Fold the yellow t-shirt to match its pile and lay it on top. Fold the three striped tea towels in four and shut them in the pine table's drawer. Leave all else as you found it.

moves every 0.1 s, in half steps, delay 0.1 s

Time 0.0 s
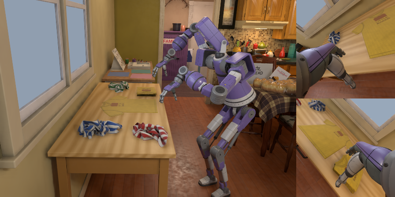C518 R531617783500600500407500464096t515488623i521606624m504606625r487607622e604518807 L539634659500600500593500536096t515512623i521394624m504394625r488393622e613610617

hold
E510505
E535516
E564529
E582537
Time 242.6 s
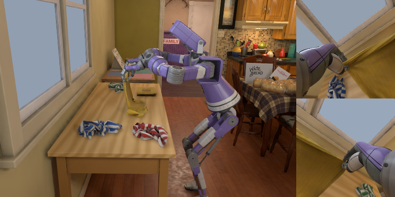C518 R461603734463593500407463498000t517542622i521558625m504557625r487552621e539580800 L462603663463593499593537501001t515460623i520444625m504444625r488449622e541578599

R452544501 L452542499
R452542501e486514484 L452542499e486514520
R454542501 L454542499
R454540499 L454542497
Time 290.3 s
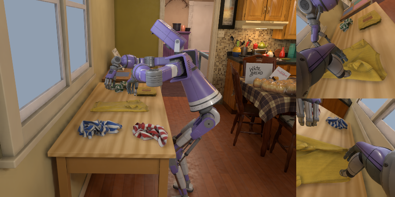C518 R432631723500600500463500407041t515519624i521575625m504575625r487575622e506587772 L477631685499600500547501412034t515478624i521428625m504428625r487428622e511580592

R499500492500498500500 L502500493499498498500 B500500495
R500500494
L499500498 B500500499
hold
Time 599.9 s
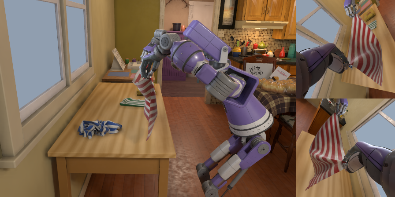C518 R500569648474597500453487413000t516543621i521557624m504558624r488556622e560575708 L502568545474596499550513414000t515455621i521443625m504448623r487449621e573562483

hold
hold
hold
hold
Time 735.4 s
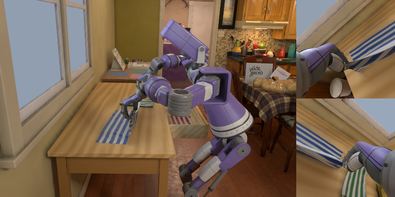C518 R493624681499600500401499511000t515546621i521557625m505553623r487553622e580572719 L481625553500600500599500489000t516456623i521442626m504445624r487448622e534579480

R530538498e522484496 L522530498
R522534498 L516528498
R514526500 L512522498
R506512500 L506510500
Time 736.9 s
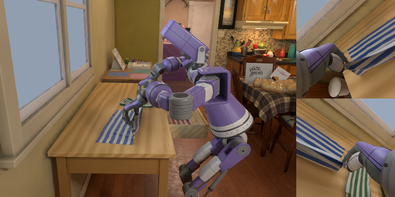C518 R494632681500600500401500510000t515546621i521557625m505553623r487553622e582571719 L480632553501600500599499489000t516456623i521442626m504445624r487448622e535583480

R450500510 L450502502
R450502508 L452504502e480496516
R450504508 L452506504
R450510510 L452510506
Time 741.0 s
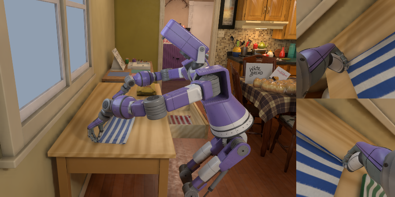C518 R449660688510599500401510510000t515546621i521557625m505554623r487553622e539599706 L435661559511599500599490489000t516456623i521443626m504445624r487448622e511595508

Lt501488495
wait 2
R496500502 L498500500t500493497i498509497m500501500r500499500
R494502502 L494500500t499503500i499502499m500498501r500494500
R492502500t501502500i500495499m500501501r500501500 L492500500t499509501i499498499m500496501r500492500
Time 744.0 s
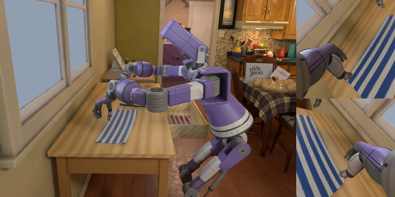C518 R450634669500600500413500450050t515514625i521580626m504580626r487580622e538593708 L443633573500600500584500445051t515486625i521420625m504420626r487420622e512583503

L504498502
hold
hold
R498502490500492500500t500499500i500501500 L508500510500508500500t500501500i500499500r500499500
R496502478500484500500t500498500i500502500m500502500r500502500 L520500522500516500500t500502500i500498500m500498500r500498500
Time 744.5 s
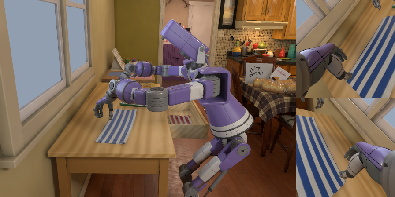C518 R450633669500600500414500449052t515513625i521580626m504580626r487581622e538593707 L444633574500600500583500444052t515487625i521420625m504420626r487419622e512583503

R494502464500476500500 L532504536500526500500
R492504456500470500500t500498500i500502500r500502500 L540506546500534500500t500502500i500498500m500498500r500498500
R492508448500466498500m500502500r500502500e464504474 L546508554502538500500
R492510446500464498500t500498500i500502500r500502500 L544510554502538500500t500502500i500498500m500498500r500498500
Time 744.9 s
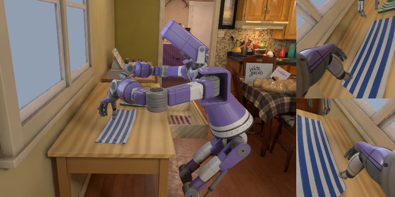C518 R448634661500600500425500434056t515511625i521582626m503582626r487583622e532594703 L451634582500600500570500429056t515489625i521418625m504418626r487417622e511585504

R492512446498466500500t500498500m501502500 L542512554500538500500
R494514444498466500500t500498500i500502500m501502500r500502500 L542514556500538500500t500503500i500498500m500498500r500498500
R496516444500466500500t500498500i500502500 L538514556500538500500i500498500m500498500r500498500
R496516444500466500500t500498500i500503500m500502500r500502500 L536518556500536500500t500502500i500498500m500498500r500498500
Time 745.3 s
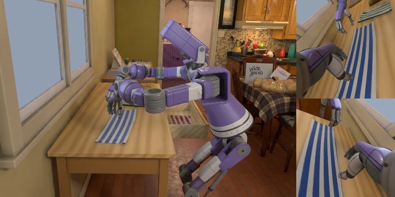C518 R447636649501600499444500417060t515509625i521584626m504584626r487585622e525596697 L460636593500600500548500412060t515491625i521416625m504416626r487415622e509588509

R496524442498466502500t500498500 L536522560502536500500e484514538
R498530440496466502500t500498500m500502500r501502500 L536530562504534500500t500502500i500498500m500498500r500498500e486518538
R498538438496466502500 L534538564504534500500
R498544440496468500500t500498500i500501500m500502500r500502500 L530544560504532500500i500498500r500498500
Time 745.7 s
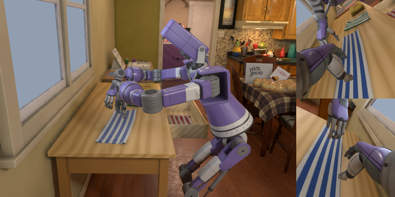C518 R446642637500600498466498406064t515507625i521587626m504586626r487587622e519600688 L467641605500600501525501403064t515493625i521414625m503414626r487413622e506592517

R500550440496470500500 L528548560506530502500
R500550444496472502500 L526550556506528502500t500501500m501499500
R500540454496478502500 L520542546504522500500
R500530468498484500500 L514532534502516500500
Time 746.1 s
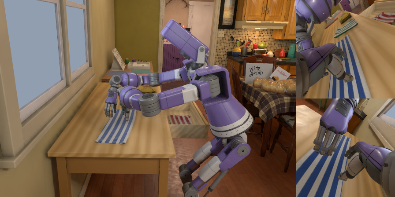C518 R446650627500600496484496401066t515506625i521587626m504588626r487588622e515604680 L472650616499600505506505400066t515493625i521412625m504413626r487412622e505598524

R500518484500492500500 L506518518
hold
L500498500500500500500
hold
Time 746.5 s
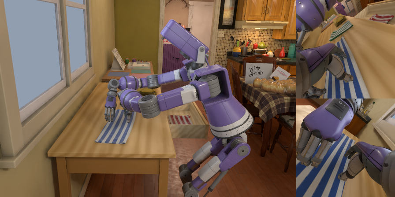C518 R446654622500600495491495401067t515506625i521587626m504588626r487588622e513606675 L474654621500600505498505400067t515494625i521412625m504412626r487412622e505601529

R500502500 L500502500
R500516500498500500500 L500516500
R500530500 L500530500502500500500
R500538500498500502500 L500540500
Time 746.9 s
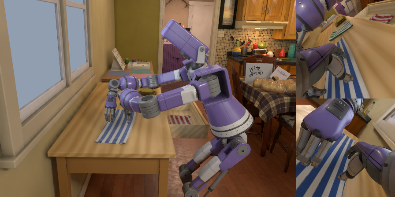C518 R446657622500600494491494401067t515506625i521587626m504588626r487588622e513607675 L474656621500600505498505400067t515494625i521412625m504412626r487412622e505603529

R498536498498500502500 L500538498502500500500
R500526500 L502528498
R500512500 L500516500
R500512502
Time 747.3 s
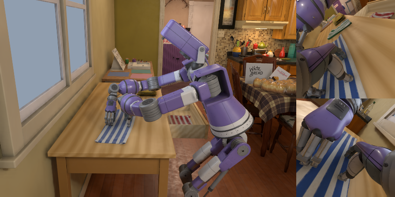C518 R446662622499600493492493401068t515505624i521587626m504588626r487588622e513609674 L474662621500600507498507400067t514494625i521412625m504412626r487412622e506606530

R498510500 Lt501500500
L500510498
R500508502 L500508498t502500500
Rt500501500
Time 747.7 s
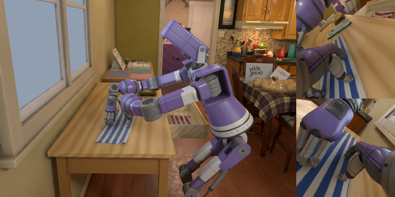C518 R446662622499600494491494401068t515505624i521587626m504588626r487588622e513609673 L474662621500600506498506400068t514495624i521412625m504412626r487412622e506606530

Rt500503500i500498500m500498500r500498500 Lt501497500i500502500m500502500r500502500
Rt500505500r500494500 Lt501493500i500504500r500506500
R500506500t500502500r500498500 Lt501486500i499508500m500504499
R500506500t500507500i499497500m500498499r500495500 Lt502481499i499510500m500505499r500505500
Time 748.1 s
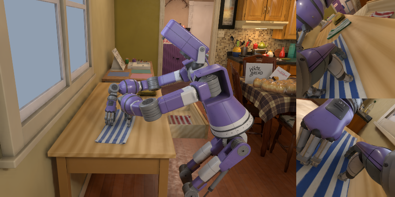C518 R446662622499600494491494401065t515506624i521586626m504586626r487584622e513609674 L474662621500600506498506400062t514493624i521416625m504414625r487416622e506606530

Rt500503500i500498500m500498500r500499500 Lt502481499i500509500m500506500r500504500
Rt500504500i500499500m500499500r500496500 Lt501487499i500507500m500506500r500506500
Rt500511500i500496500m500497500r500497500 L500506500t500494500i500505500m500506500r500508500
R500508500t500503501i500499500m500499500r500499500 Lt499509501i500496500m499500500r500499500
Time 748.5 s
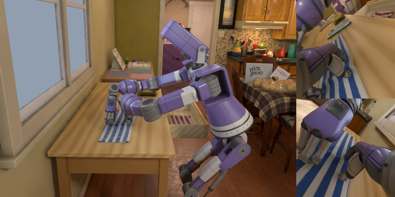C518 R446662622499600494492494401061t515507624i521583626m504584626r487581622e513609674 L474662621500600506498506400037t515476623i521426625m504422625r487423622e506606530

Rt500510500i500495500m500497500r500497500 Lt500516501i500491500m500495500r500493500
R500502500500500500500t500501500i500502500m499500500r500503500 L498502500500500500500t500519500
Ri500502500 L498502498t500518500i500495500
Rm500501500 Lt500513500
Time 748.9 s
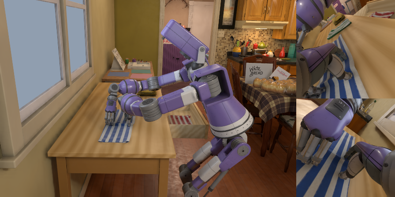C518 R446662622499600495492495401057t515510624i521582626m504583625r487582622e513609674 L474662621500600506498506400059t515491624i521418625m504417625r487416622e506606530

hold
hold
Lt500501500
Lt500499500
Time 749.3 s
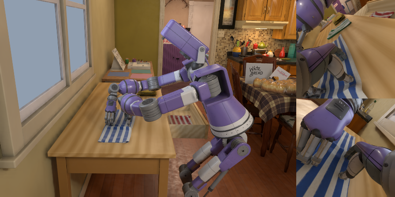C518 R446662622499600494492494401058t515510624i521583626m504583625r487583622e513609674 L474662621500600506498506400064t515496624i521417625m504417625r487416622e506606530

Lt500498500
Lt500497500
Lt500496500
Lt500495500
R498504500 L500504500t500494500
L500506500t500494500
R500506500t499501500 Lt500494501
Rt499502500r500497500 L500508500t500493501
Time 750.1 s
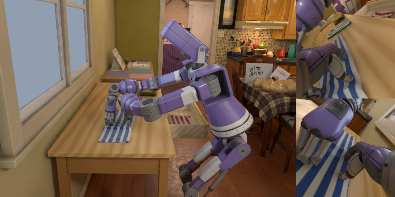C518 R446662622499600494492494401059t515510624i521583626m504583625r487583622e513609673 L474662621500600506498506400061t515493624i521417625m504417625r487416622e506606530

Rt500507500i500497500m500498500r500494500
R500508500t500501500i500500499m500499500r500498500 Lt500493500
Rt500508500i500496500m500498500r500497500 Lt500493500
Rt500502500i500499500r500502500 L500506500t501493500
Rt500506500i500497500m500498500r500497500 Lt501493500
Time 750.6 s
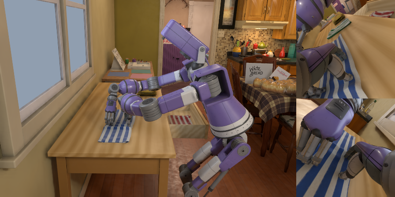C518 R446662622499600495491495401055t515511624i521581625m504582625r487579622e513609674 L474662621499600505498505400059t515491625i521417625m504417625r487416622e506605530

R498506500t500502500i500501500m500500499r500502500
Ri500501500m500500499 L500508502
Rm500501500
Rt499502500 Lt501497500
R500508500t499503500 L500506500
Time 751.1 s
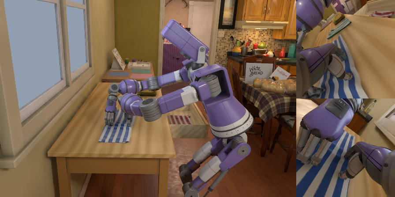C518 R446662622499600495491495401055t516511624i521581625m504581625r487581622e513609673 L474662621499600506498506400056t515488625i521417625m504417625r487416622e506606530

hold
Rt499502500r500498500 Lt500496500i500504500m500504500r500505500
R500506500t500506500i500497500m500499500r500495500 Li500502500m500501500r500506500
Rt500502500i500499500r500499500 Lt500499500i500501500r500501500
Rt500504500i500498500r500497500 L500508500t500498500i500501500m499500500r500503500
Rt500511499i500495499m500497499r500497500 Lt501492499i500505500m500503500r500504500
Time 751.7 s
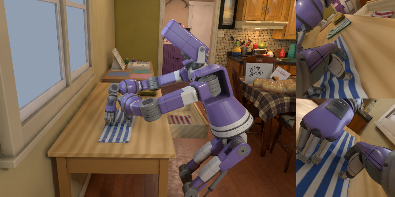C518 R446662622499600495491495401053t515512624i521579625m504581625r487578622e513609673 L474662621500600506498506400054t515488624i521419625m504418625r487420622e506606530

R500508500t500501500i500499500m499500500r500501500 Lt500497500i500502500r500501500
Rt500508500i500496500m500498500r500497500 Lt501494500i500503500m500501500r500503500
Rt500499501i500502501r500503500 L500506500t500499500i500499500m500501500r500498500
Rt500502500i500499500m500497500r500499500 Lt501500500i501500500m500499500r500501500
Rt500506500i500497500m500499500r500496500 Lt501495500i500503500m500501500r500504500
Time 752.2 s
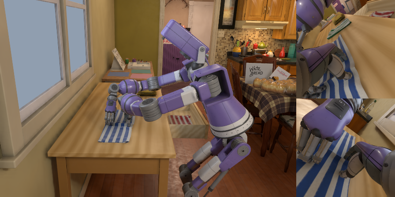C518 R446662622499600495491494401047t515515624i521577626m504578625r487577622e513609673 L474662621499600506498506400049t515486624i521422625m504421625r487423622e506606530

Rt500513499i500493499m500497500 Lt500499500i500501500r500501500
Rt501519497i500490498m500496499 L500508500t500496500i500502500r500502500
R500506498t501515497m500496499r500497500 Lt501490499i500504499m500503500r500502500
Rt501506499i500496500m500496500r500496500 Lt500499500i500501500m500499500r500499500
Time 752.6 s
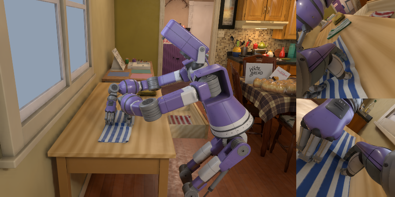C518 R446662622499600495492494401026t516530622i521568624m504574624r487572622e513610673 L474662621500600506498506400046t515484624i521425625m504422625r487426622e506606530

R500504500 Lt500494500i500503500m500501500r500503500
R500504500t499496502i500502501m500500501r500499500 Lt500500501i500500501r500499500
R500506500t499491502i500505501r500504500 Lt500498500i500501500r500502500
Rt499489502i500506501m500502501r500505500 Lt501491499i500504499m500502500r500503500
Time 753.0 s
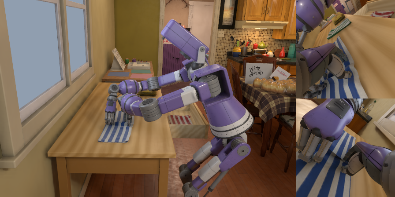C518 R446662622499600494492494401025t516530623i521569625m504572625r487570622e513610673 L474662621499600506498506400042t515482624i521427626m504423625r487426622e506606530

R500508502t499488502 Lt501484497i500508498m500504499
Rt499487502m500501500 Lt502482497i500509498m500505499
Rt499487502i500501500 Lt501489498i500506499r500503500
Rt499487502 Lt500498500i500502500m500503500r500504500
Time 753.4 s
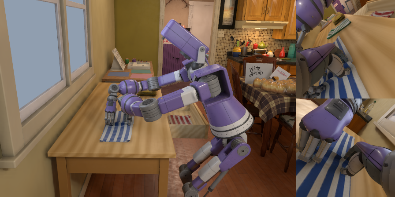C518 R446662621499600494492494401033t515525624i521573626m504573625r487574622e513610673 L474663621500600506498506400019t516466622i521436623m504427624r487430622e506606530

Rt500487501 L498504500t499503502i500500501r500504500
R500510504t500488501 L498506500t499505502i500499501m500501501r500503500
Rt500488501 Lm500501501r500503500
R500508504 L500508500t499505502r500503500
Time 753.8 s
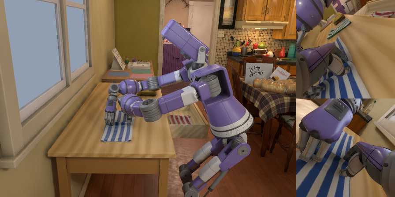C518 R446662621499600494492494401040t515518624i521573626m504574625r487574622e513610673 L474662621500600506498506400019t516466622i521435625m504429625r487435622e506606530

Rt500497500i500499500r500497500 Lt499506501m500501500r500502500
Rt501507499i500496499m500498500r500494500 L498510498t499507502i500498501r500498500
Rt500505500i500498500r500498500 L498510498t499510502i500495501m500499500r500494500
Rt501506500i500497500r500496500 Lt499511502i500494500r500492500
R500508500t501512498i500494499m500497499r500497500 L500508498t499512502i500496500
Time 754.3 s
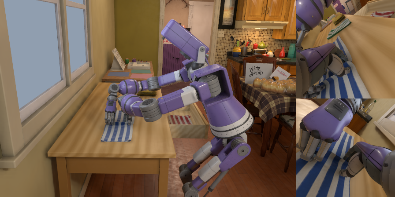C518 R446662622499600494491494401036t515520624i521571625m504572625r487570622e513609673 L474662621500600506498506400022t516468623i521432625m504429625r487432622e506606530

Rt502517496i500490498m500495499r500496500 Lt499513502
Rt501516496i500491498m500494499r500497500 Lt499506502r500503500
Rt501511497i499493498m500495499r500497500 Lt500499501i500503500m500501500r500506500
Rt500504500i500497500r500496500 Lt500492499i500506499m500503500
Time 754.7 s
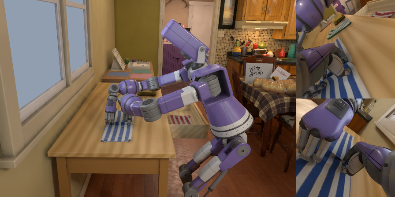C518 R446663622499600494492494401016t516534621i521563624m504568624r487566622e513610673 L474662621500600506498506400027t516471623i521429625m504429625r487429622e506606530

R500504502t500498501m500498500r500496500 Lt501487497i500509498m500505499
R498506502t499495502i500502501m500499501 Lt500491498i500506499r500502500
Rt499495502m500499501r500497500 L500506500t500498500i500502500r500502500
R500508500t499494502i500502501 Lt499502501i500500501r500502500
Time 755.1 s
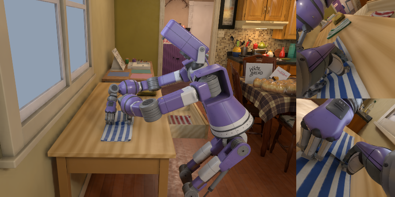C518 R446663622499600494492494401011t516537621i521560624m504565624r487562622e513610673 L474663621500600506498506400013t516462622i521435624m504433624r487434622e506606530

R500508502t499494502 L500506500t499503501r500502500
Rt499494502 L500508500t499504502m500500501r500502500
Rt499494502r500499500 Lt500504502
Rt499494502 Lt500504502i500499500
Rt499493502i500502501r500502500 Lt499506501r500499500
Rt499494502m500501501 Lt499506502
Rt500500501i500498500m500499500r500499499 Lt499509502i500502500m500502500r500498500
R500508502t500505499i500495498m500498499 Lt500505501i500501500m499500500r500502500
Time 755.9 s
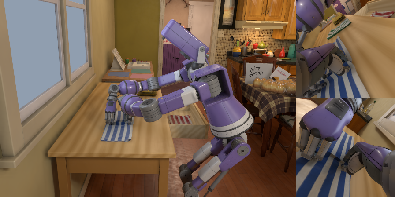C518 R446663622499600494491494401014t516535622i521563625m504565625r487562622e513610673 L474662621500600507498507400014t516463623i521434625m504434625r487437622e506606530

Rt500505499i500494498m500497499 Lt500499500i500503499m500502499
Rt500508498i500494498m500496499r500498500 Lt501493498i500506498m500503499
Rt500509497i500495498 L498508498t501488497i500508498m500504499
Ri500495498 Lm500503499
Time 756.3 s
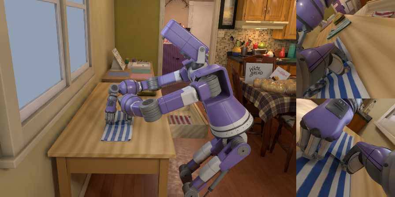C518 R446663622499600494491494401007t516539622i521559624m504563624r487560621e513610673 L474663621500600506498506400012t516463622i521436625m504436624r487439622e506606530

Rt501507498i499494499m500497500r500499500 Li499508498r500501500
L500508500t500491497i499509498m500503500r500502500
R500508502r500499500 Lm500503500
Rt501508497i500493498m500497499r500498500
Rr500497500 Lt501490497i500509498r500502500
Lm500503499
Lt501489496i500509497
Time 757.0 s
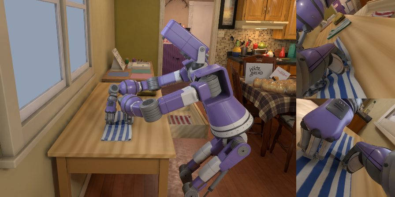C518 R446663621499600493491493401002t516541622i521558624m504560624r487556622e513610673 L474663621500600507498507400007t516460622i521437625m504438625r487441622e506606530

Li500510497
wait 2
R500496504 L500496500
R500482504502500498500 L502482498498500498500
R498460504i500493498 L502462500496500500500
R500444502504500500500m500497500 L502446500m501503499
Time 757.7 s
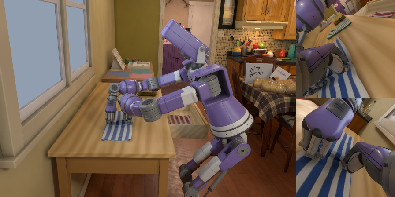C518 R446661622500600494491494401002t516542621i521557624m504560624r487556622e513609674 L474660621500600506498506400002t517456621i521440625m504439625r487441622e506604530

R500436502 L502438500498500500500
R500438502t500508497 L500438500
R498438500t500509497i499493497r500499500 L500438500498500498500m500503499r500501499
R498440500502500498500 L500438502e490460500
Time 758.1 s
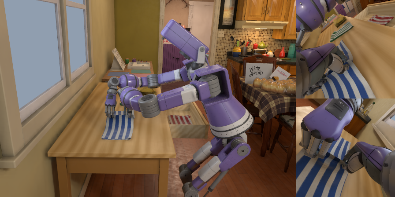C518 R446649622499600496491496400001t516542621i521557624m504559625r487555622e513605676 L474650621500600504498504400002t517456621i521440625m504439625r487442622e504600529

R498436500m501497498 L500438500
R500438498i499492498 L500438500
R500440498 L502440500498500500500
R500438500502500500500e492466504 L502438502
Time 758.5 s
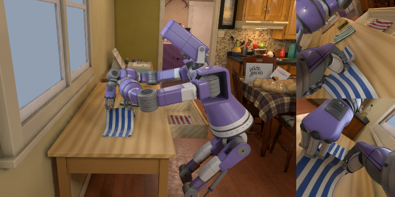C518 R446635622500600497491497400001t516542622i521557625m504559624r487555622e511598677 L474635621500600504498504400001t517456621i521440625m504439625r487442621e502591529

R500438500t501510497i500492497m500496499r500499500e492462502 L502438502498500500500
R500438498502498500500 L502438500498498500500
R502438494502496500500 L502436500498496500500
R502440494502496500500t500511496i499491497r500499500 L504440498
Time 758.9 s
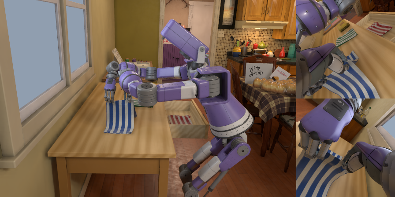C518 R446622622500600498492498400001t517542622i521557625m504559625r487554622e509591676 L474622621500600502499502400001t517456621i521440625m504439625r487442621e501584529

R502438494502496500500m500495498 L504440498498496500500
R504440494 L504438498e498458502
R506438492502496500500 L506438498498496500500
R506440492502496500500 L508440498
